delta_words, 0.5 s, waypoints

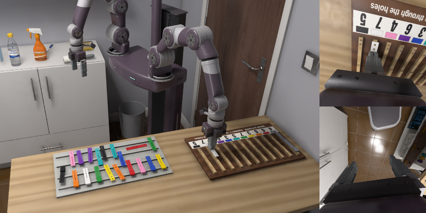R -412 772 1582, -1 100 0, 65 0 -76, 94. L 261 892 1114, 0 100 0, 95 0 32, 2. Base. Camera 950, 2 53 85, 100 -3 0

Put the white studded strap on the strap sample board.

R left 1 away 1 tipaway 0 L down 27 away 3 cw 1 tipleft 1 close 2 B500500500
